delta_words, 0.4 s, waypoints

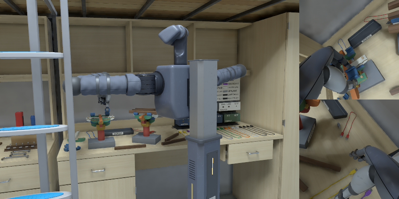R 236 322 1767, -6 96 -27, -77 12 63, 96, tips 15 -12 123, 21 106 124, 4 106 125, -13 107 122, -28 104 102. L -272 226 1519, 0 100 0, 24 0 -97, 15, tips 15 -24 124, 15 -66 126, 6 -43 69, -10 -41 62, -22 -40 55. Base. Camera 478, 0 11 99, 100 2 0

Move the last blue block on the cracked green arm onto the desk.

R right 0t500500500 L left 128 up 4 away 15 cw 25 close 15t500495499i501505499m500500500r500500500l500500500
